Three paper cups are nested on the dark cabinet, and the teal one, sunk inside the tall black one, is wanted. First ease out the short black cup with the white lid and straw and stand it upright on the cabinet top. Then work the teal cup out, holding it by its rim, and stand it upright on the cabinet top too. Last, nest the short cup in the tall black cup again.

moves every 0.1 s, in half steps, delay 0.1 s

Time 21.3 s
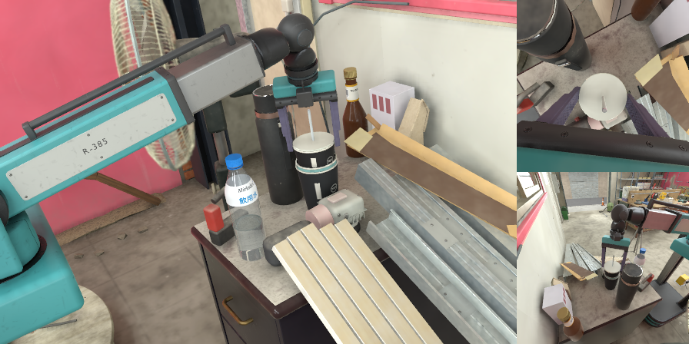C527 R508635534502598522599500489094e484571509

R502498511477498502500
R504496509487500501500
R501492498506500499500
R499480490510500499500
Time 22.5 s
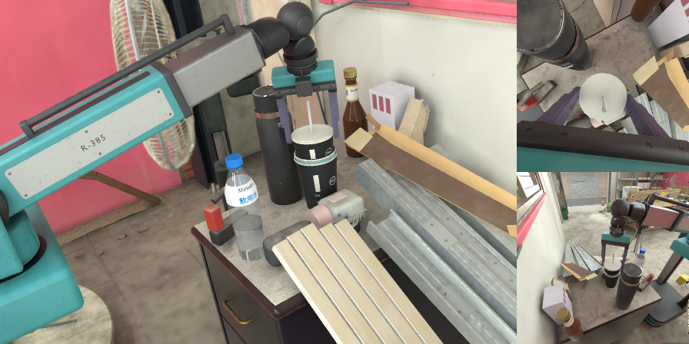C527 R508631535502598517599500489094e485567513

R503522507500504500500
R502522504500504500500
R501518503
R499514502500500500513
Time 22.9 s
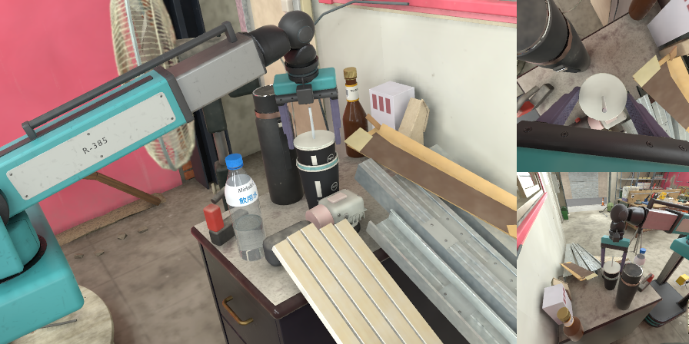C527 R509636536503598517599500486094e485571513

R500508500
hold
hold
hold
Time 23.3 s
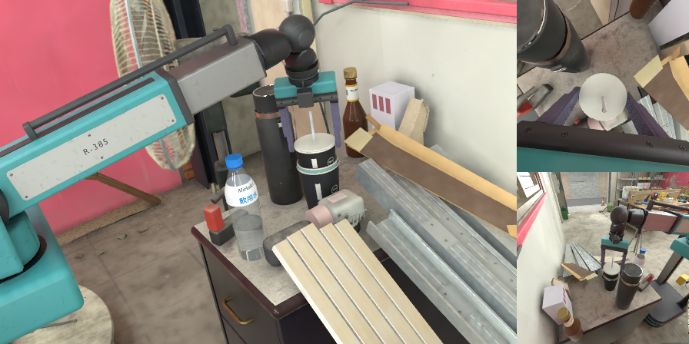C527 R509637536502598517599500487107e485572513

hold
R500502500497500501500
R498512496490502508500
R495522492483504515500
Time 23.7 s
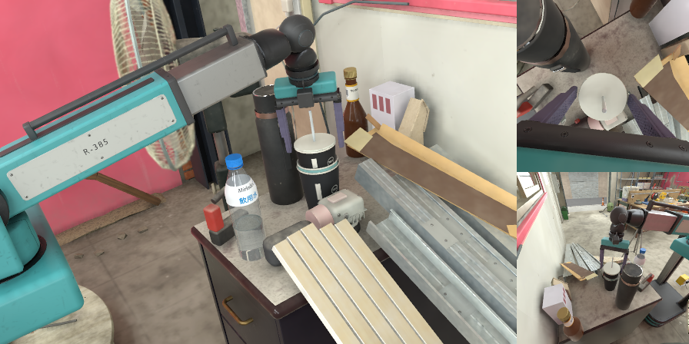C527 R508638535500599514599502486107e486573515

R495526490481504519500
R495526490481502519500
R497516493488502511500
R499504497495500504500
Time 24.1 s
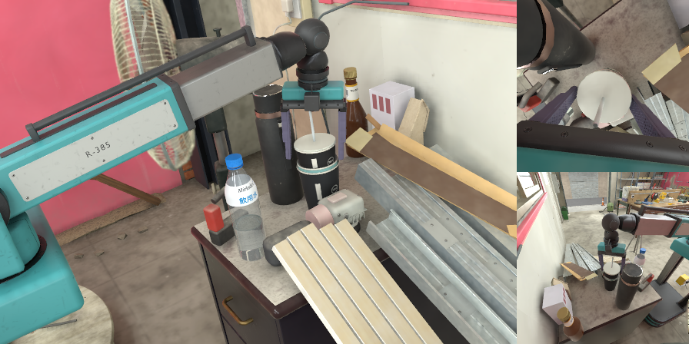C527 R508643534488599503598512483107e493577521

R498500499
hold
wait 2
R499502502500500500497
hold
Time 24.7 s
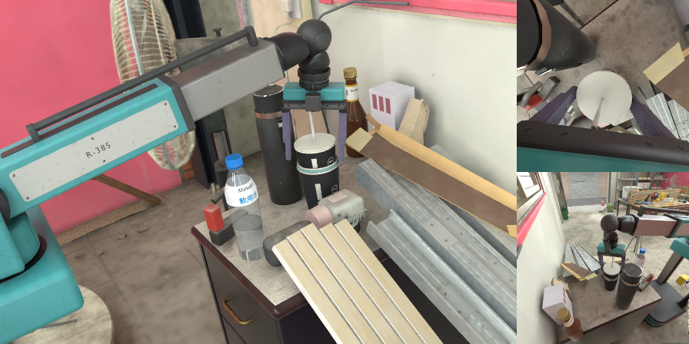C527 R507643534488599502598512483107e493577521

hold
hold
R500500500500500500497
hold
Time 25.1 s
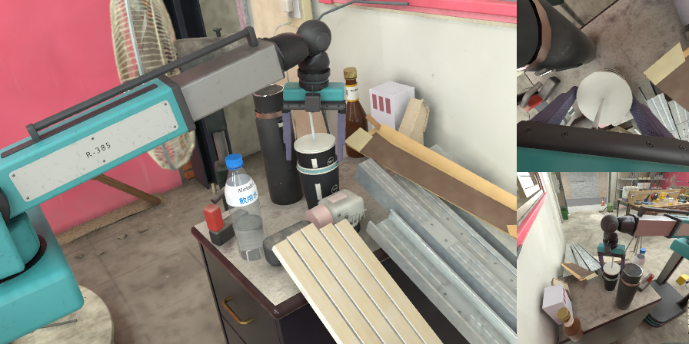C527 R507643534488599502598512483101e493577522

R500500500500500500497
hold
R500498500500500500497
hold
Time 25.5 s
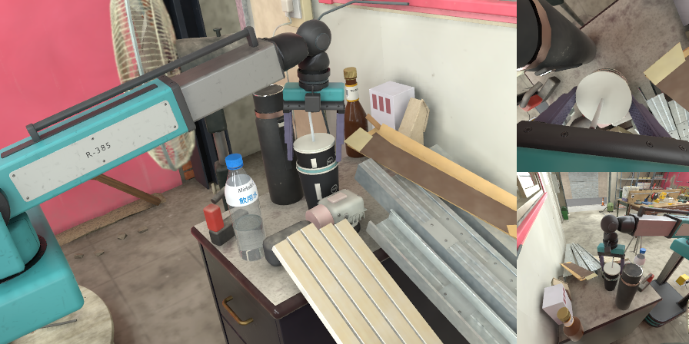C527 R507643534488599502598512483096e493577522

R500500500500500500497
hold
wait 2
R501502503508500498500
R502502504515500498500
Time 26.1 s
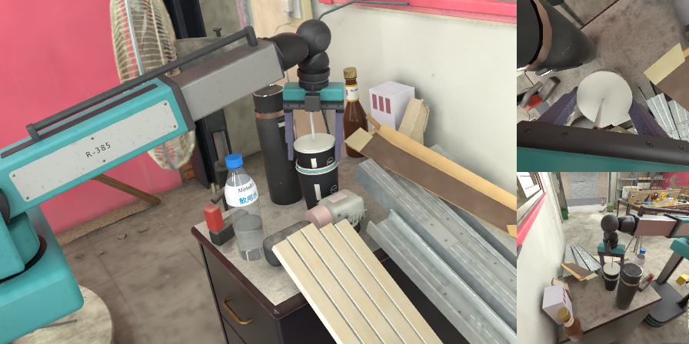C527 R507643534488599503598512483094e493577520

R502502504518500497500
R501502506518500497500
R500502507518500497500
R499502509520500498500
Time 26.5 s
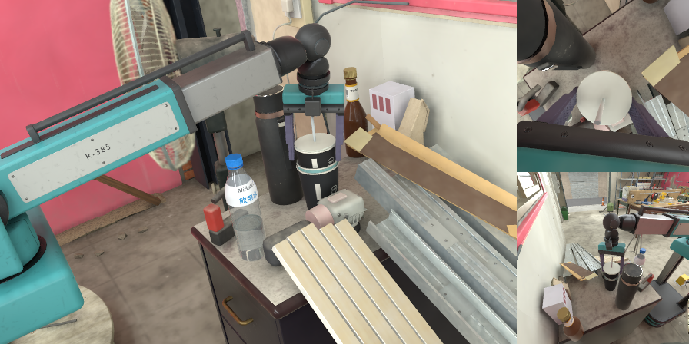C527 R508643535491598515598511485094e491578513

R500502507520500498500
R500502507520500498500
R499502509520500498500
R500502507517500499500
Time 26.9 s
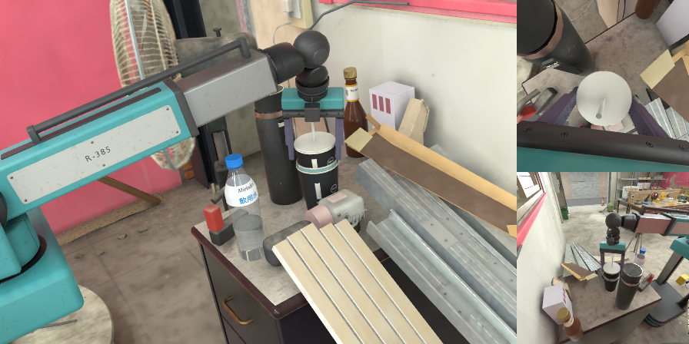C527 R508643536494596529598511486094e489579506

R501502506512500500500
R500500504
R499496502
R499490502
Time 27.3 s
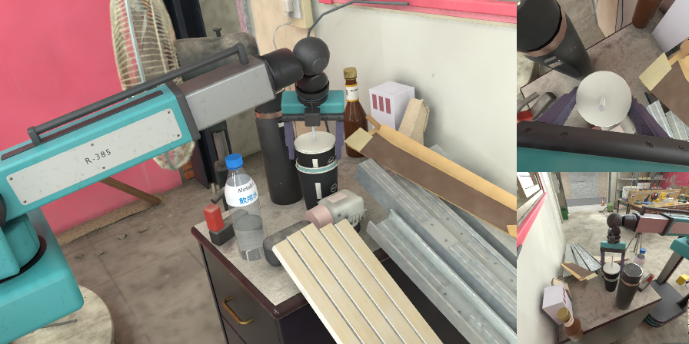C527 R508643537494594535599511487094e489580504

R500482500
R500480500
R500486500
hold
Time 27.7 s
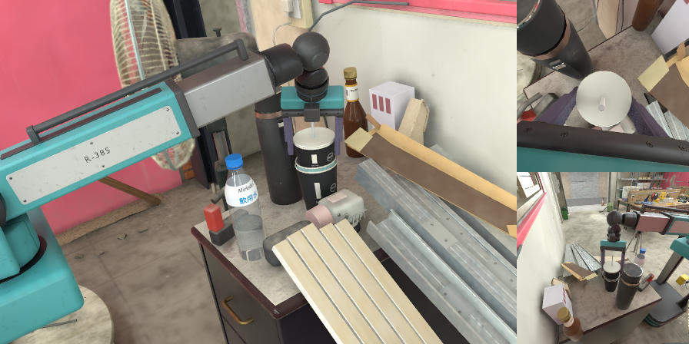C527 R508639537494593535598512487094e489577504

R500500500501500498500
hold
hold
R500474500
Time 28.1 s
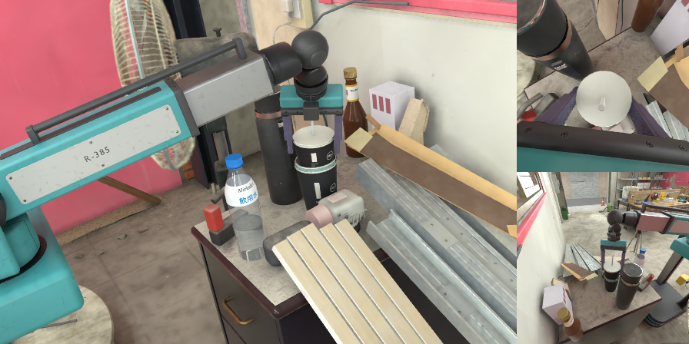C527 R508639537494593536599511487094e488577503

R495448497
R469444482496504500500
R438456468493508500500
R418484458490510501500
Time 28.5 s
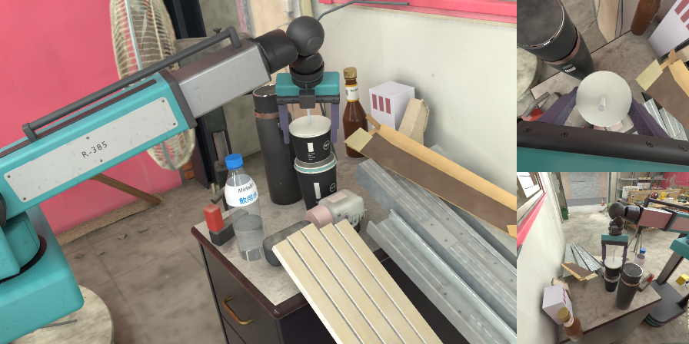C527 R503630534495594534598510485094e481568502

R414516453490510501500
R421550460490510501500
R436574471490508501500
R459592486492506502500
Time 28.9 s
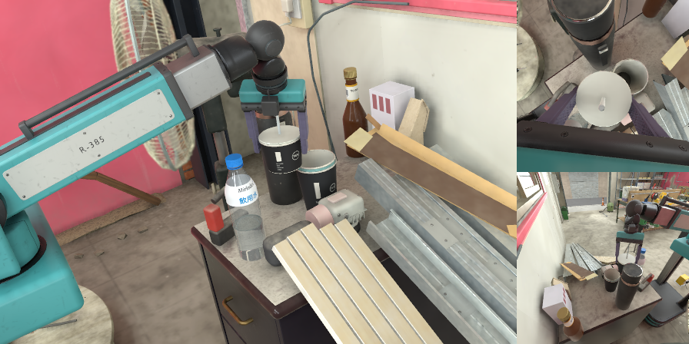C527 R488633526498596528597509477094e467571498

R481600497494506501500
R496604507
R504600509
R507584507498500499500
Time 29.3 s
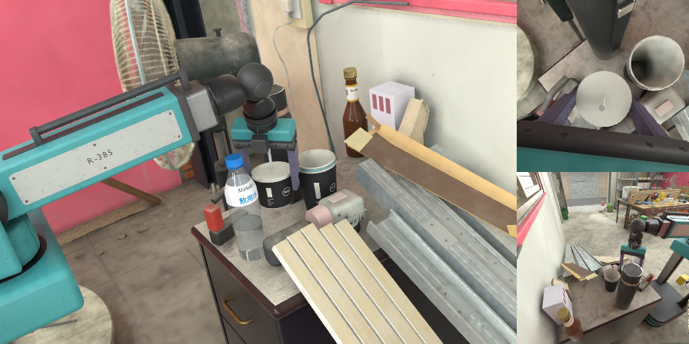C527 R482657525498597524596509473094e461593499

R507564504
R505542503
R503524502
R500510500
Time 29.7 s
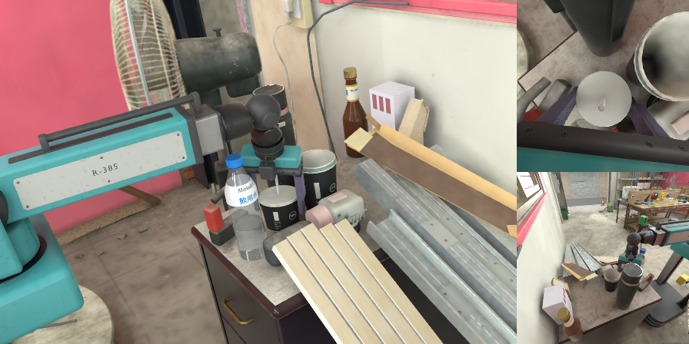C527 R483670526498597524596508473094e462601500

R500502500
hold
hold
R500500500500500500513
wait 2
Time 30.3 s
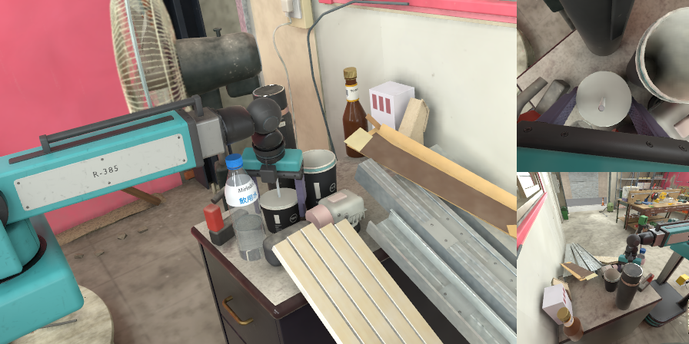C527 R483671526498597524596508473094e461601500

hold
hold
hold
R501486498
R502460497
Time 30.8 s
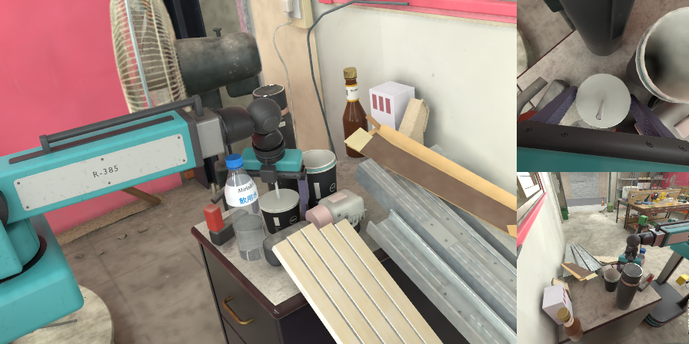C527 R483670526498597524596508473107e461601500

R502434494
R501416491
R501408484497498501500
R501408477493498500500
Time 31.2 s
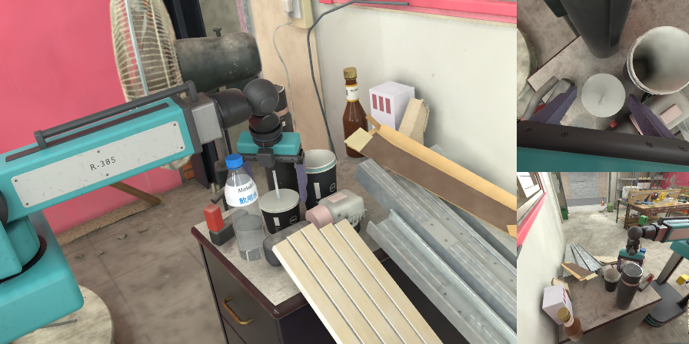C527 R483655525499597523596508473107e462587498

R509414482488496500500
R524420499484492499500
R544440523479492499497
R562466544481492497500
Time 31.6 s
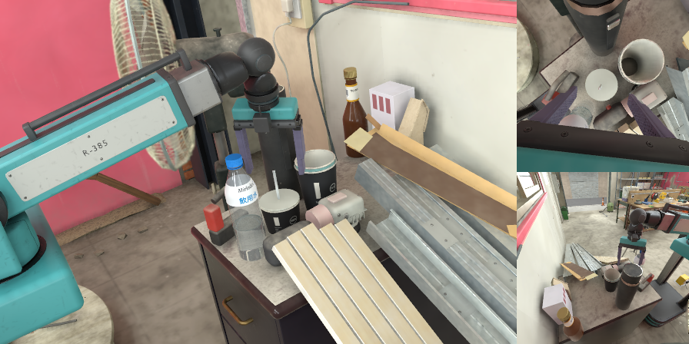C527 R487637523498599514597505477107e467572505

R572490555483494497500
R575508554487496499500
R567522545491496499500
R550536529495496497500
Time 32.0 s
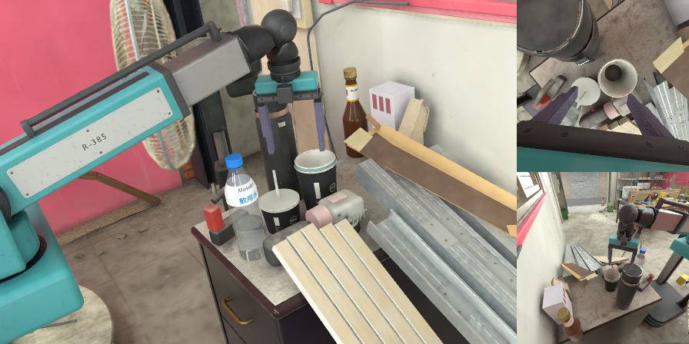C527 R502636533499600502598502480104e483571522

R529534514
hold
hold
hold
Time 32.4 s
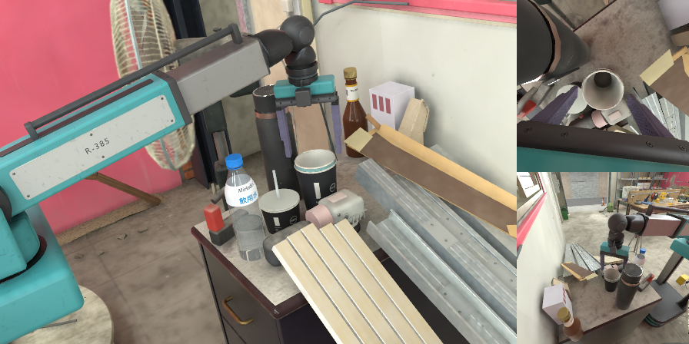C527 R507641536500600500598500481104e486575524

hold
R500512500
R499524502499500502500
R499528502
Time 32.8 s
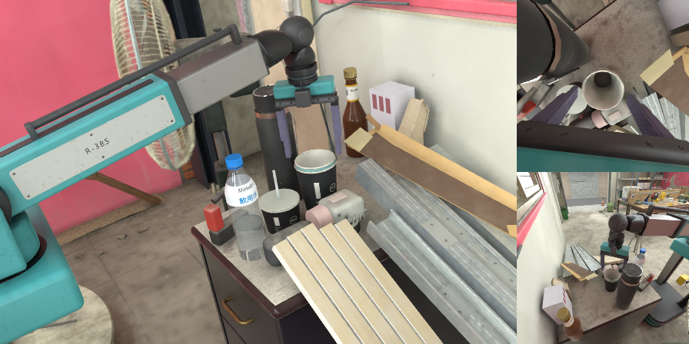C527 R507643536500600500598500481104e486577524

R500524500
hold
R500504500
hold
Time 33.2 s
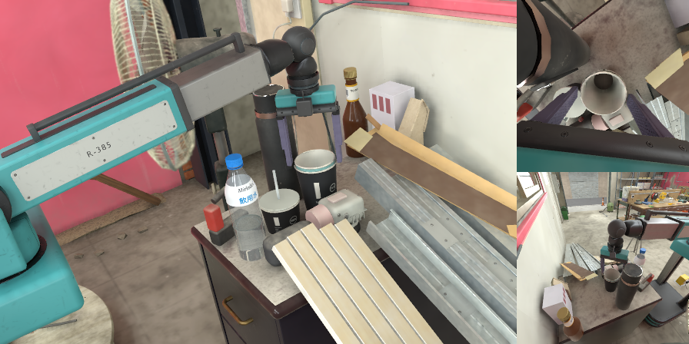C527 R507647536499600500598500481104e486580524

R500500500500500500497
hold
hold
R500500500500500500497
R500500500500500500497
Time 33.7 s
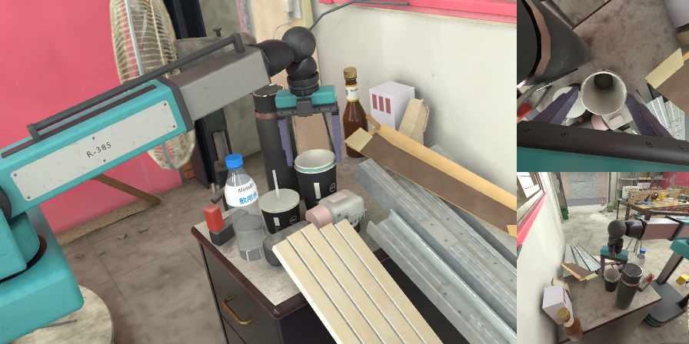C527 R507647536499600500598500481100e486580524

hold
R500500500500500500497
hold
R500500500500500500497
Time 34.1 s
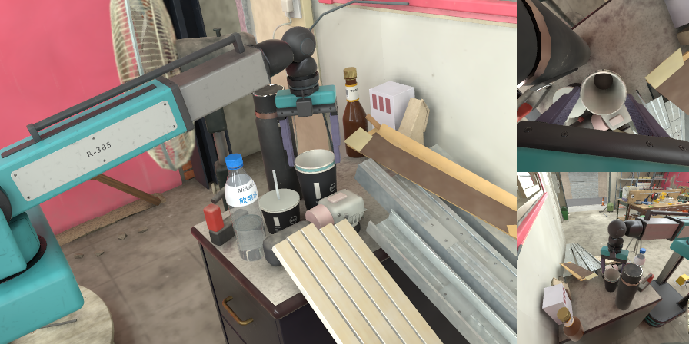C527 R507647536499600500598500481095e486580524

hold
R500500500500500500497
hold
R500500500500500500497
hold
R500500500500500500497
R500500500500500500497
R500500500500500500497
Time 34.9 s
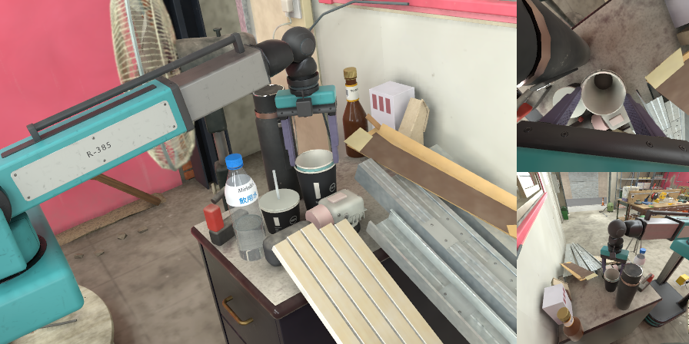C527 R507647536500600500598500481087e486580524

R500500500500500500497
R500500500500500500497
R502500501506500499497
R501500503514500497497
R499500502521500497500
R499500502524500496497
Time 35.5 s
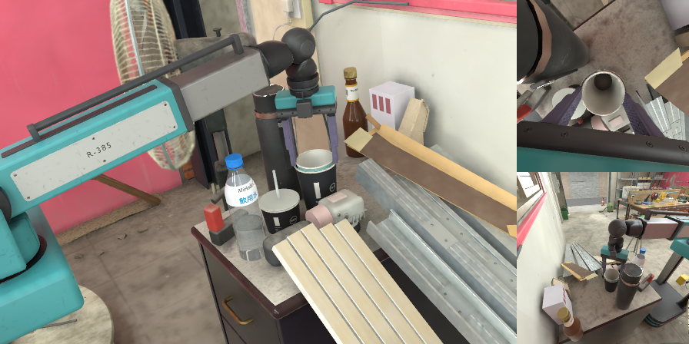C527 R507647536501600506598500481085e484580519

R502500501522500495500
R502502501519500496500
R503504502518500497500
R502504504515500498507
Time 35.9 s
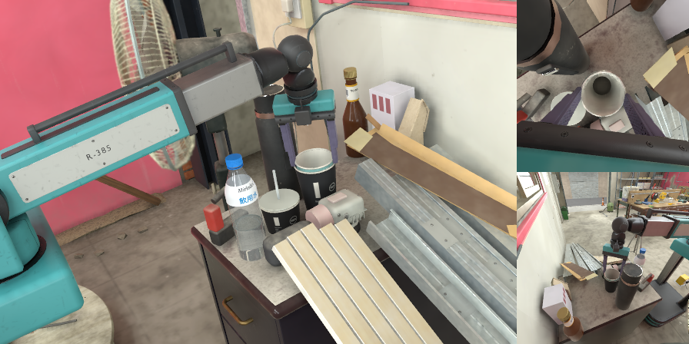C527 R507646536504598522598500481086e482581510

R502504501514502497500
R502502501512502496507
R502502501514500497507
R501502503517498496500
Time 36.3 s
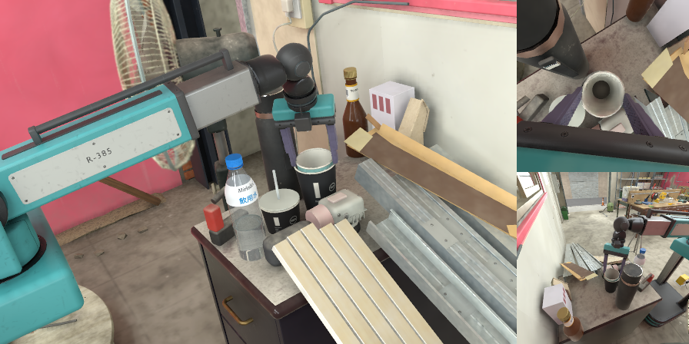C527 R507646537506595531598500481085e480583505

R501502503521500497500
R502502501524500496500
R502502501527500495500
R500502500527500495500
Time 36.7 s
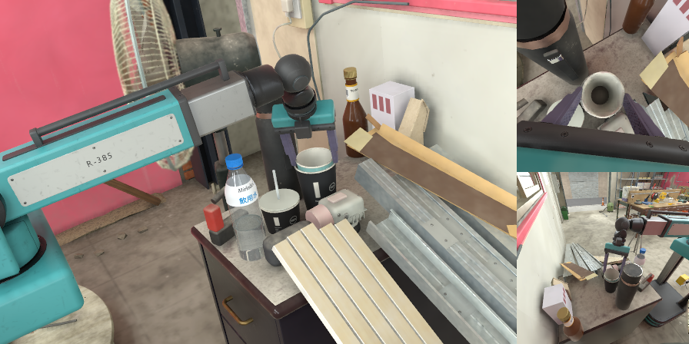C527 R507646537509588546598500481085e478587495

R501500503521500497500
R501494503510500499507
R499482502500500500500
R500472500494500501507
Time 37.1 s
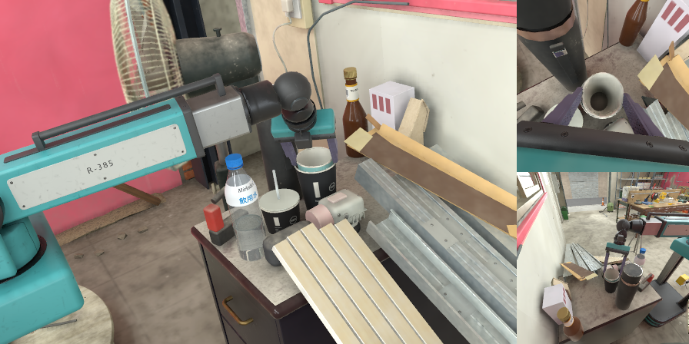C527 R508645537510582556598500481083e476588491

R500476500493500500500
R500488500
R500498500
hold
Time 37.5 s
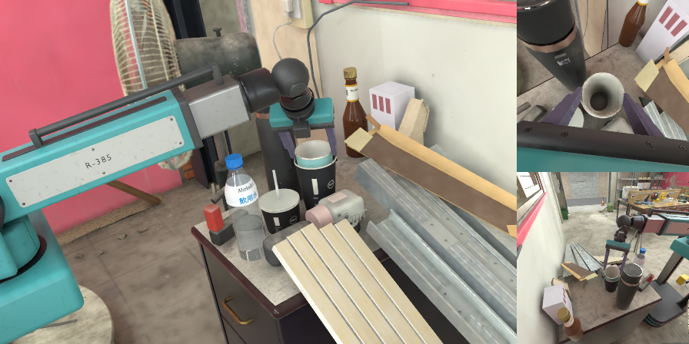C527 R507641537510584553598500481084e476584493

hold
hold
R500500500500500500507
R500484500500500500508
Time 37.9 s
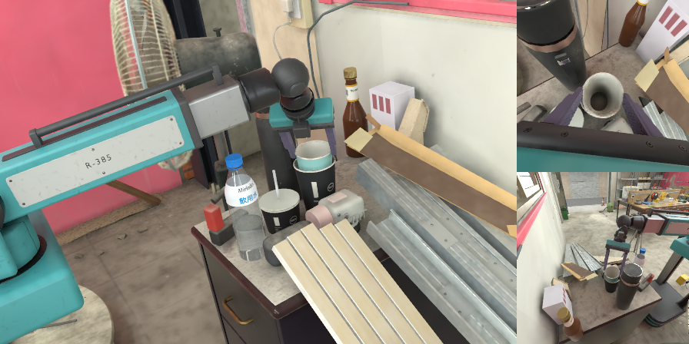C527 R507641537510584553598500481082e476585493

R500458500
R500430500
R500410500
R502398501
